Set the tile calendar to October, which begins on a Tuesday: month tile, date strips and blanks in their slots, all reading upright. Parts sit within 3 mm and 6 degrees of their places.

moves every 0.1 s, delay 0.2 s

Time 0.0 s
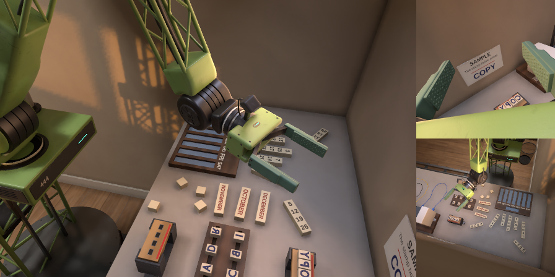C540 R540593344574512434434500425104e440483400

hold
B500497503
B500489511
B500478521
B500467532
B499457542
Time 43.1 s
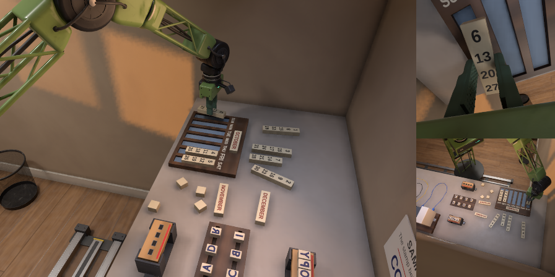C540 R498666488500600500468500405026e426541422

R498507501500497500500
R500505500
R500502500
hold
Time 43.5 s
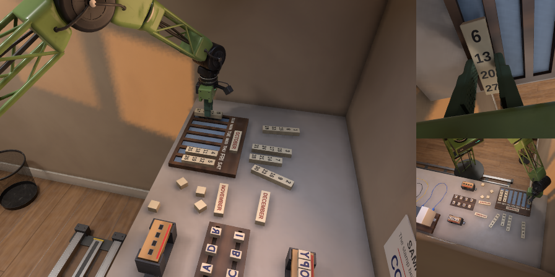C540 R497669489500600500475500403026e426542423

hold
R500501500
R500503500
R500505500
R500505500
R499504500
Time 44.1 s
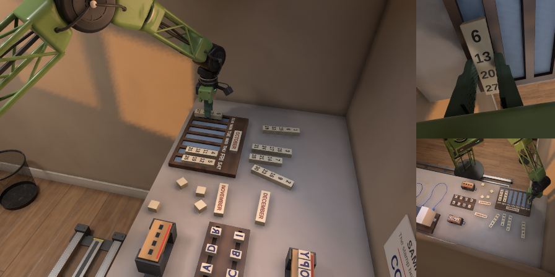C540 R497670489500600500475500403026e426543424

R499504500
R499503500
R499502500
hold
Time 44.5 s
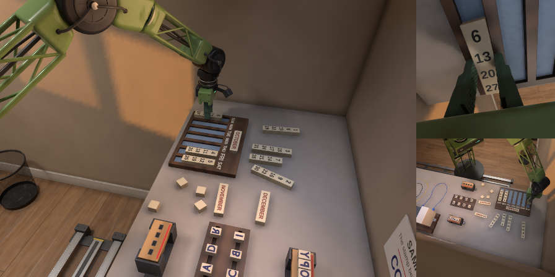C540 R497671489500600500475500403026e426544424

hold
R500500500500500500510
R500500500500500500506
hold
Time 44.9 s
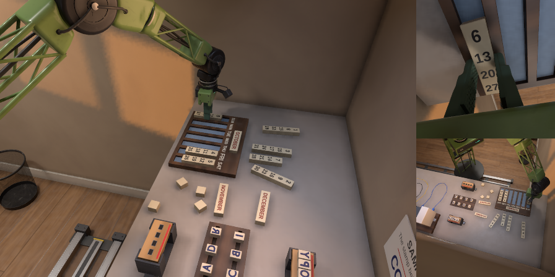C540 R497672489500600500475500403026e426544424

hold
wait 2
R500492500
R501484500500500499500
R506482498499500497500
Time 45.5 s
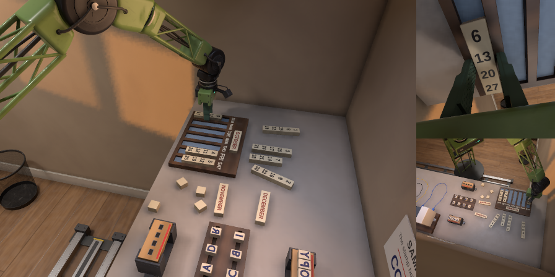C540 R497672489500600500475500403032e426544424

R515487496499499495507
R530490493498499491500
R543491489497498486500
R550494487496498484500
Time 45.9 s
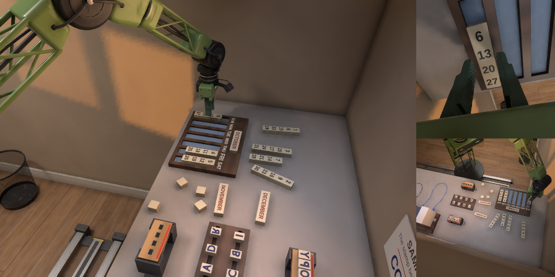C540 R500666488504600499475500403034e425541423

R553496486496498482500
R554498486497498482500
R553498487497497482500
R553498486497497482500
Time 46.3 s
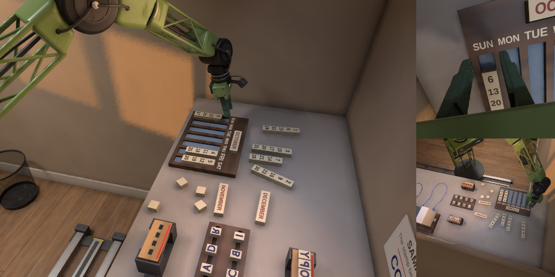C540 R519663483526596494478500402039e429543421

R552498487497498481500
R553500486497498481500
R553503487497497482500
R551505487498497482500
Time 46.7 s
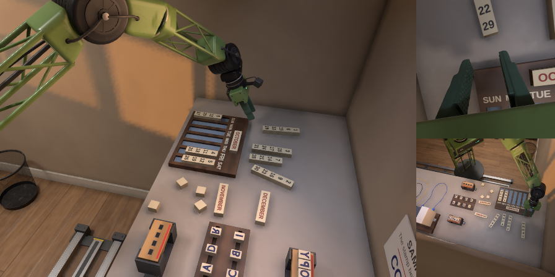C540 R544661476552585490482500402039e435550419

R547508488498498483500
R536510491498499487500
R523509495499499491500
R510505498
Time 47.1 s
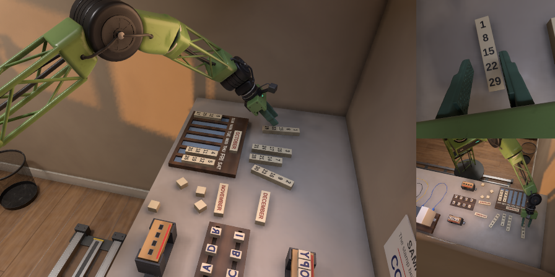C540 R563663471569571490485500401039e441557417

hold
hold
hold
R500505500
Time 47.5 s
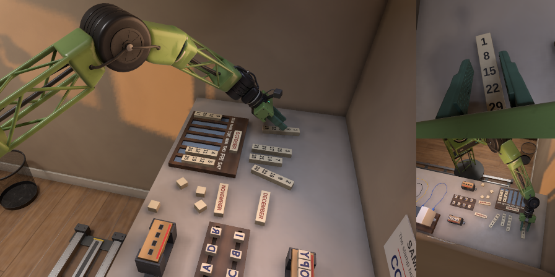C540 R569666469575566490486500401039e444562417

R501509499
R501511499
R500509500
R500507500
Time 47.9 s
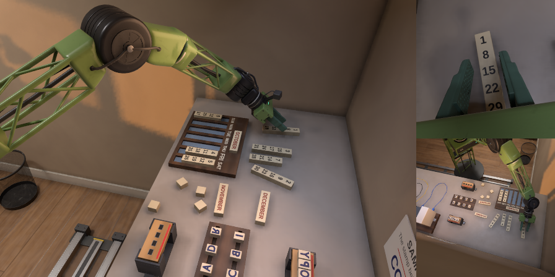C540 R569668469575566490486500401039e444563417

R500505500
R500502500
hold
R500500500500500500476
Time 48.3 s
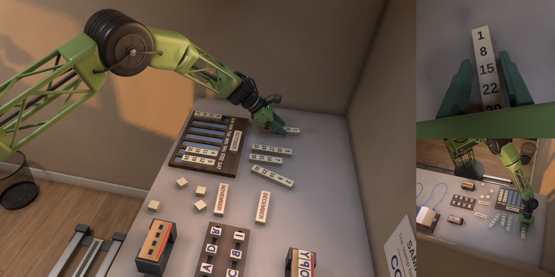C540 R569671469575566489486500401039e445565418

hold
hold
hold
hold
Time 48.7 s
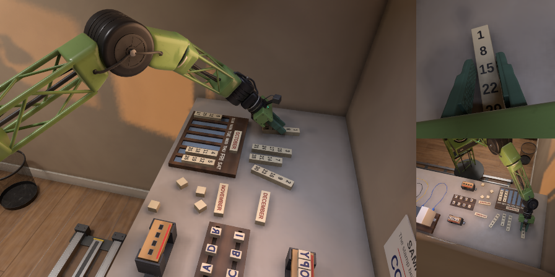C540 R569671469575566490486500401026e445565418

hold
R500490500
R499481500
R493476499
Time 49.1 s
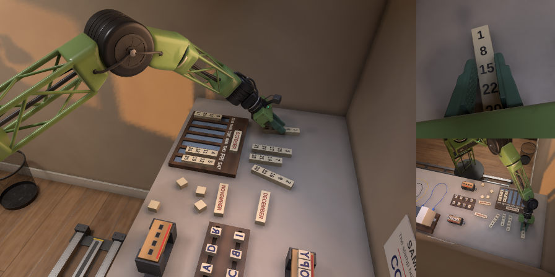C540 R569671469575566489486500401025e445565418

R485480499500501500500
R471483499500502500500
R459486499500502500500
R453491498499502500500
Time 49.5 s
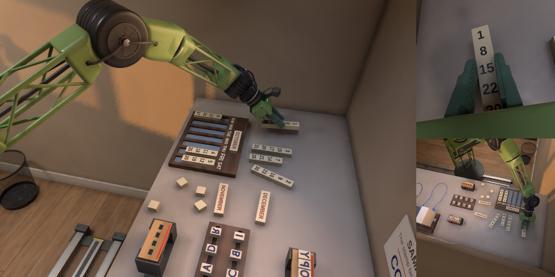C540 R566663469575565489485500401025e442558417

R451496496499503501500
R450500497500503501500
R450500497500503500500
R450501497
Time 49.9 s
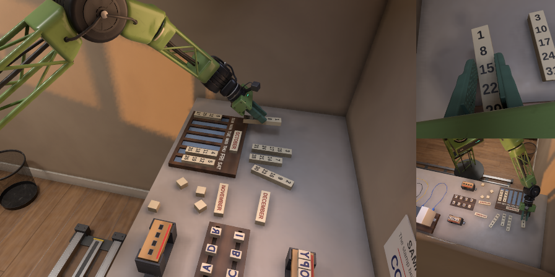C540 R544659468575565487482500402025e429541419

R450501497499503501500
R450502497500503501500
R450504498500503500500
R451506497
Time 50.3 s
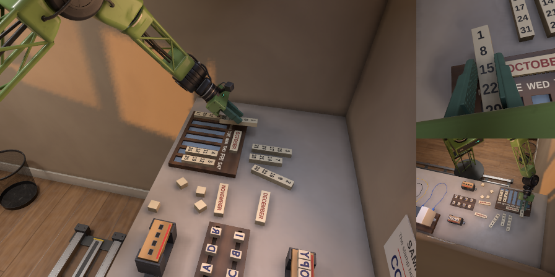C540 R526659468574565484479500402025e421534422

R455509498499502501500
R466510498499503501500
R479510499
R490510499
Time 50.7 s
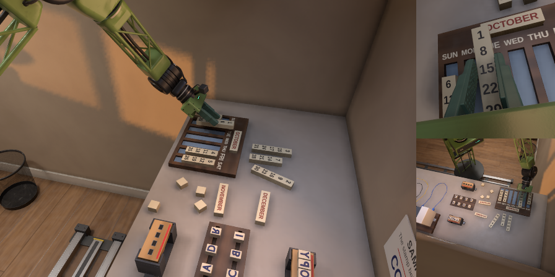C540 R505661467574565482477500403025e411528426

R497508499
R500505500
hold
hold
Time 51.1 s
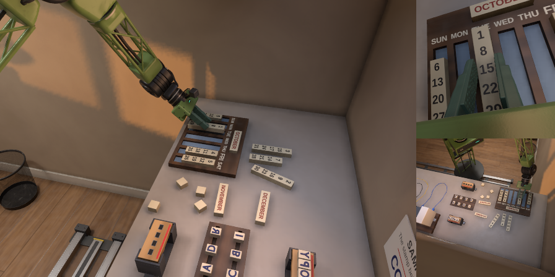C540 R499665467573565481475500403025e409529428

R501500500
hold
hold
hold
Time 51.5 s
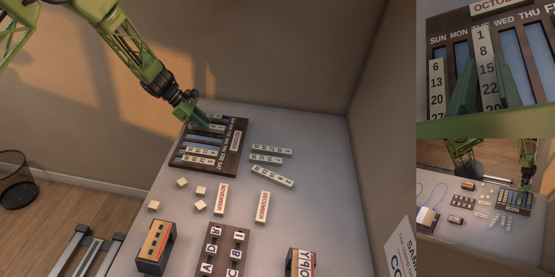C540 R499665467573565481475500403025e409530428

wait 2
R500501500
R500503500
R500505500
R500505500
R500504500
R500504500
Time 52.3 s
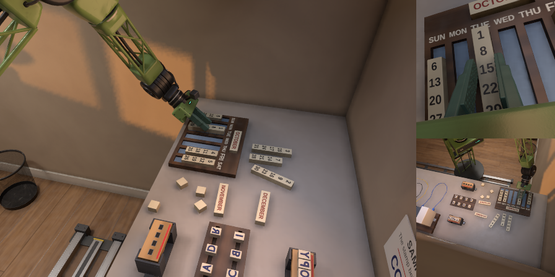C540 R499667467573565480475499403025e410531429

R500503500
R500502500
hold
hold
